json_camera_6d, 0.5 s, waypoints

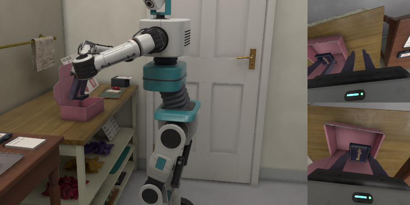R -417 -48 1856, -27 91 32, -26 26 -93, 77. L -402 -32 1660, -37 87 33, -24 25 -94, 31. Base. Camera 577, 1 -96 -26
{"right": {"position": [-0.417, -0.048, 1.856], "rotation": [0.928, 0.335, -0.162, -0.255, 0.257, -0.932], "gripper": 0.077}, "left": {"position": [-0.402, -0.032, 1.660], "rotation": [0.897, 0.426, -0.117, -0.243, 0.255, -0.936], "gripper": 0.031}, "base": [0.000, 0.000, 0.000]}

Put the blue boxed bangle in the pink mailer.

{"right": {"position": [-0.421, 0.036, 1.865], "rotation": [0.933, 0.331, -0.140, -0.228, 0.244, -0.942], "gripper": 0.076}, "left": {"position": [-0.402, -0.032, 1.660], "rotation": [0.894, 0.434, -0.110, -0.241, 0.260, -0.935], "gripper": 0.031}, "base": [0.000, 0.000, 0.000]}
